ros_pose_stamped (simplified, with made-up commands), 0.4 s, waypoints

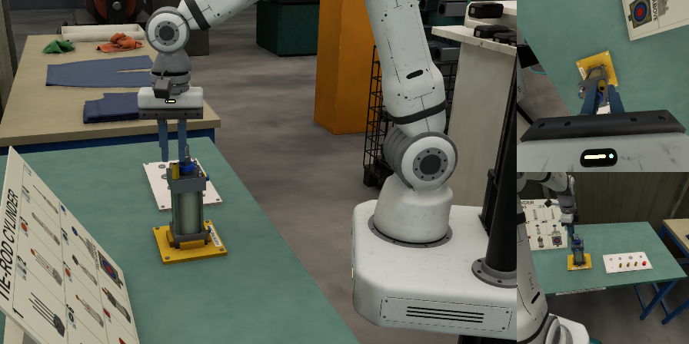R 512 107 202, 0 1 -100, 97 22 1, 19. Base. Camera 229 1040 573, 12 -91 -39, -99 -14 1
pose: {position: {x: 0.5119, y: 0.1074, z: 0.2021}, orientation: {x: -0.623, y: -0.782, z: -0.005, w: 0.002}}
gripper: {position: 0.0188}
base: {forward: 0.0000, left: 0.0000, turn_left: 0.000}

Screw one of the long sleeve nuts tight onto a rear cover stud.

pose: {position: {x: 0.5111, y: 0.1070, z: 0.2023}, orientation: {x: -0.206, y: -0.979, z: -0.006, w: 0.002}}
